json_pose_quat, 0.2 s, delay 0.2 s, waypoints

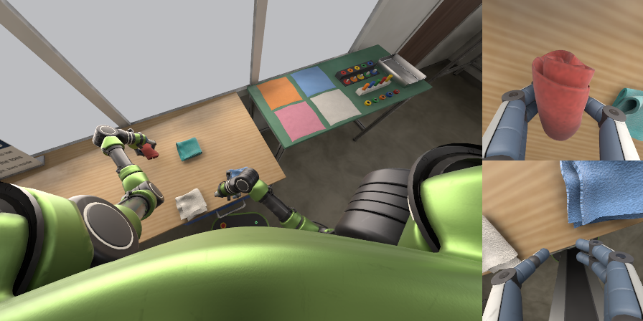R 263 45 868, 0 7 -100, 3 -100 -7, 40, tips 0 -29 145, 12 28 146, -12 29 146. L 549 469 866, 5 1 -100, 48 -88 1, 16, tips 0 18 144, 12 -16 145, -12 -15 145. Base. Head -5 66. Camera 92 -3 1663, 41 -4 -91, -9 -100 0
{"right": {"position": [0.263, 0.045, 0.868], "rotation": [0.035, -0.999, -0.015, 0.002], "gripper": 0.040, "thumb": [0.000, -0.029, 0.145], "index": [0.012, 0.028, 0.146], "middle": [-0.012, 0.029, 0.146]}, "left": {"position": [0.549, 0.469, 0.866], "rotation": [0.001, 0.969, 0.245, 0.025], "gripper": 0.016, "thumb": [0.000, 0.018, 0.144], "index": [0.012, -0.016, 0.145], "middle": [-0.012, -0.015, 0.145]}, "base": [0.000, 0.000, 0.000], "head": [-0.087, 1.150]}

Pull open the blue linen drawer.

{"right": {"position": [0.263, 0.045, 0.869], "thumb": [0.000, -0.030, 0.145], "index": [0.012, 0.029, 0.146]}, "left": {"position": [0.550, 0.468, 0.865], "gripper": 0.001, "thumb": [0.000, 0.014, 0.143], "index": [0.012, -0.012, 0.144], "middle": [-0.012, -0.013, 0.144]}, "base": [-0.016, 0.003, -0.016], "head": [-0.086, 1.150]}
